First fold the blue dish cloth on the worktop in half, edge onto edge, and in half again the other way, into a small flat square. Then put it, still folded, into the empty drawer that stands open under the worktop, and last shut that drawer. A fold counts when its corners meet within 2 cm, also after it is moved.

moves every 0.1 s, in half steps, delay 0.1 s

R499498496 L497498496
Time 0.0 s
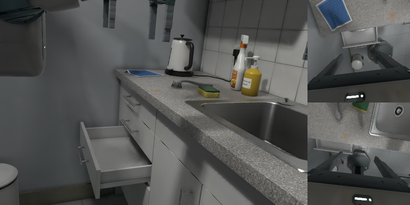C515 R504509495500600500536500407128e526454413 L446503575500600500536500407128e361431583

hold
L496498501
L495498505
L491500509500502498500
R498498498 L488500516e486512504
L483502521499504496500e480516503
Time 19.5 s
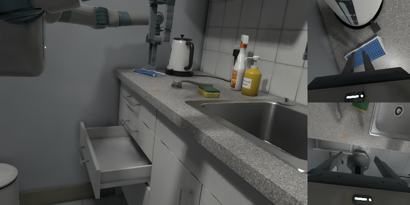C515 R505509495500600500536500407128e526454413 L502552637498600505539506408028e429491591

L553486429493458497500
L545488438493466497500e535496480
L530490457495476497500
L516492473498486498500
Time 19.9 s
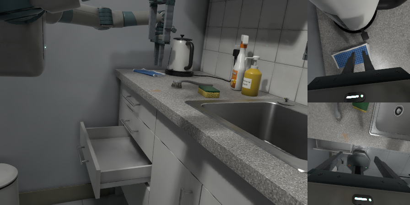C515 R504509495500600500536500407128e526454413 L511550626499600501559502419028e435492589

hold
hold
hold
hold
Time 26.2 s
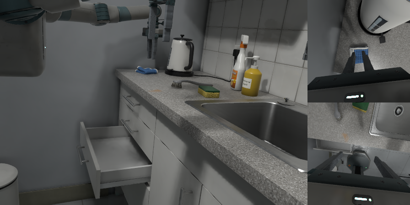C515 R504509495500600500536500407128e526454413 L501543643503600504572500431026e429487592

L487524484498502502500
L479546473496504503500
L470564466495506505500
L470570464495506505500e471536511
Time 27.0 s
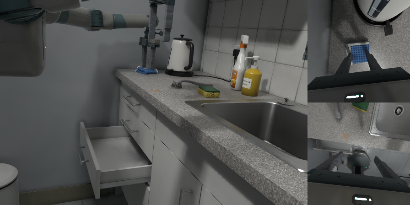C515 R504509495500600500536500407128e526454413 L496558637500600501569500428054e421495595

hold
hold
L497504496
hold
hold
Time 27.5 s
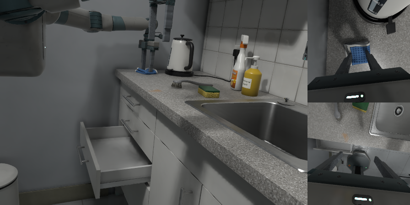C515 R504509495500600500536500407128e526454413 L495561636500600500568500427054e420497595

hold
L497502496500500500490
L497502496500500500490
L497502496500500500490
L497500496500500500490
L497500496500500500490
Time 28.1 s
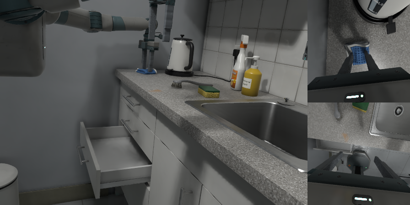C515 R504509495500600500536500407128e526454413 L495561636500600500568500427044e420497595

L497502496500500500490
L498502498500500500490
L498502498500500500490
L498502498500500500490
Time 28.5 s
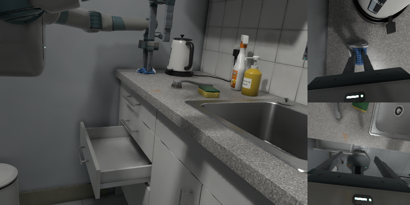C515 R504509495500600500536500407128e526454413 L495561636500600500568500427025e420497595

L497502496500500500491
L499502496500500500491
L499502496500500500492
L499502496500500500492
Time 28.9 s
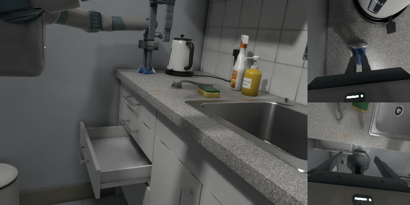C515 R504509495500600500536500407128e526454413 L495561636500600500568500427015e420497595

L497502496500500500492
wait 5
L499474496
L496448490
L485430470
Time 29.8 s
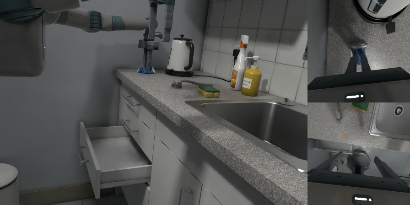C515 R504509495500600500536500407128e526454413 L495560636500600500568500427014e420497595

L473428444500504500500
L456446412500506500500
L444468389500508500500
L435488373498510502500e412502518
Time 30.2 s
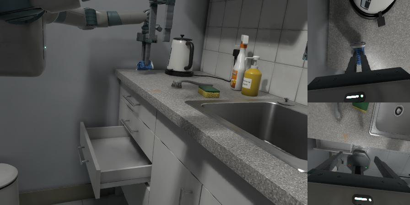C515 R504509495500600500536500407128e526454413 L491550628501600501567500426014e413494597

L432496365498510502500
L431500361496510503500
L431502359496510501500
L431502361496512501500
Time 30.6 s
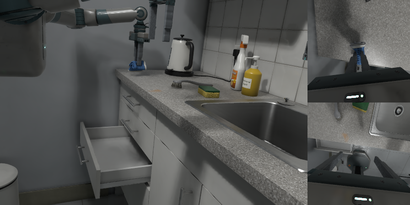C515 R504509495500600500536500407128e526454413 L481550608500600501563501423014e398494600

L431502361498512500500
L431500361498512500500
L431500361498512502500
L431504361496512503500
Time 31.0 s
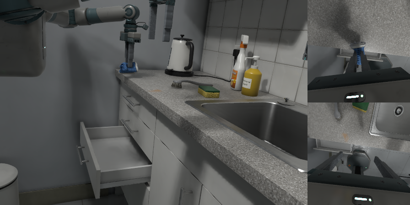C515 R504509495500600500536500407128e526454413 L470550587501600501559500419014e387494601

L434510363498512502500
L437530370498512500500e488504498
L441556382498514500500
L455588408496514501500
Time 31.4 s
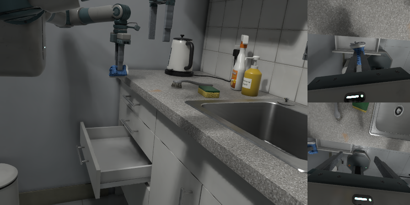C515 R504509495500600500536500407128e526454413 L460553567500600501555501416014e383494601

L470616436496514501500
L482632462498512500500
L491640481500512500500
L494644491500512500500
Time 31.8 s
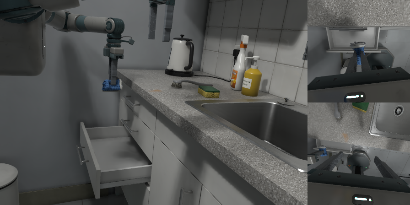C515 R504509495500600500536500407128e526454413 L455571557500600500549500413014e382499600

L497646494500512500500e513552492
L497646496500512498500e515552490
L498646498502512498500e517554489
L498644498502512498500
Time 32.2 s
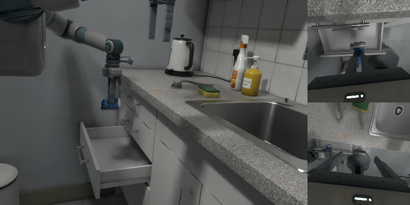C515 R504509495500600500536500407128e526454413 L455594557499600500544500410014e384507599

L500646498502512498500
L498646498500512500500
L498646498500512500500
L498646498
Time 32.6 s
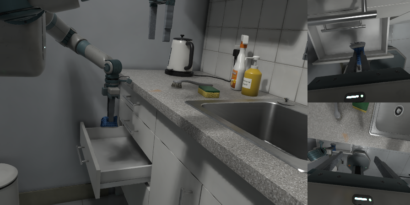C515 R504509495500600500536500407128e526454413 L455617557499600500539500408014e387517597

L498646498e530568473
L499644496
L500644498
L498640498
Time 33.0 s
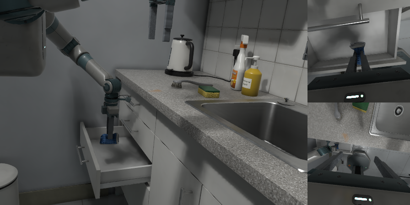C515 R504509495500600500536500407128e526454413 L455641557499600499537500407014e391528593

L498634498
L498612498
L498590498
L498570498e522538474
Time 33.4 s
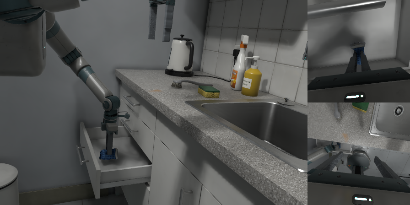C515 R504509495500600500536500407128e526454413 L455662557499600499537500407014e395540587

L500558498
L500538498
hold
hold
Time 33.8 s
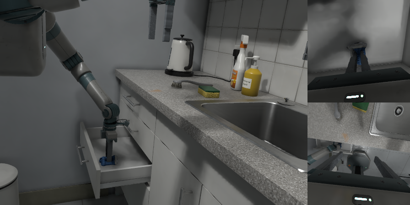C515 R504509495500600500536500407128e526454413 L455670556500600500537500407014e398545583

hold
hold
hold
L498504500500502500540
L498504500500502500540
